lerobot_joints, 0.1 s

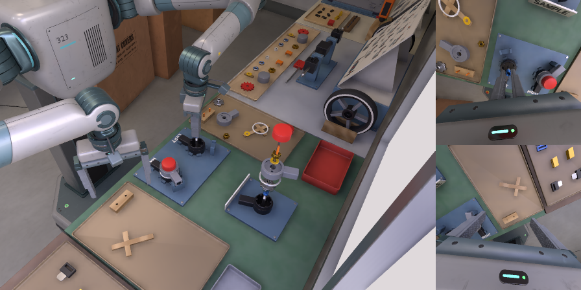R joints 106 51 -101 125 -81 86 -70, 488 -239 948, 0 0 -100, -60 -80 0, 128. L joints 102 26 -104 118 96 -78 114, 499 71 899, 0 0 -100, 42 -91 0, 15. Torso joints 635. Base. Camera 941 -518 1642, -35 58 -74, 83 55 4
{"right_j1.pos": 106.3, "right_j2.pos": 50.8, "right_j3.pos": -100.5, "right_j4.pos": 125.4, "right_j5.pos": -80.7, "right_j6.pos": 85.8, "right_j7.pos": -69.9, "right_grip.pos": 100, "left_j1.pos": 102.3, "left_j2.pos": 26.3, "left_j3.pos": -103.8, "left_j4.pos": 117.8, "left_j5.pos": 96.1, "left_j6.pos": -77.8, "left_j7.pos": 114.0, "left_grip.pos": 12, "t1.pos": 635.2, "forward.pos": 0.0, "left.pos": 0.0, "turn_left.pos": 0.0}

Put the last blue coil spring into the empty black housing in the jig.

{"right_j1.pos": 106.3, "right_j2.pos": 50.8, "right_j3.pos": -100.5, "right_j4.pos": 125.4, "right_j5.pos": -80.7, "right_j6.pos": 85.8, "right_j7.pos": -69.9, "right_grip.pos": 100, "left_j1.pos": 100.8, "left_j2.pos": 26.1, "left_j3.pos": -104.7, "left_j4.pos": 117.8, "left_j5.pos": 94.0, "left_j6.pos": -76.9, "left_j7.pos": 114.4, "left_grip.pos": 9, "t1.pos": 635.2, "forward.pos": 0.0, "left.pos": 0.0, "turn_left.pos": 0.0}
